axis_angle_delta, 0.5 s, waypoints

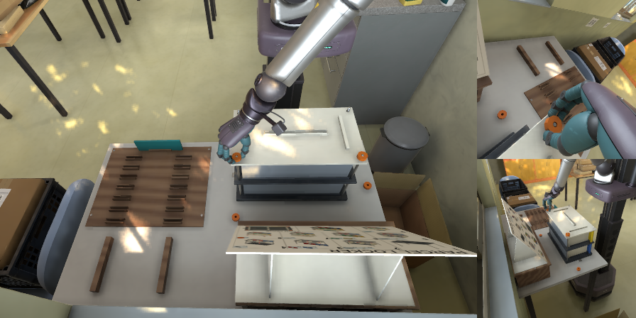R 418 -174 255, 0 0 -100, 43 -90 0, 19, tips 16 28 125, 24 61 125, 6 63 124, -10 43 56, -22 41 51. Base. Camera 890 -114 917, -57 -7 -82, -3 100 -6

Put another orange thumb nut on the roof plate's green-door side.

position: -0.1 0.1 0.0; rotation: 0.00 0.00 -1.00 71.3; gripper: 0.5; thumb: -0.1 2.0 -0.6; index: -0.1 -0.4 -0.1; middle: -0.1 -1.0 -0.5; ring: 0.0 -0.1 0.0; little: 0.1 -0.1 0.0
base: 0.0 0.0 0.0
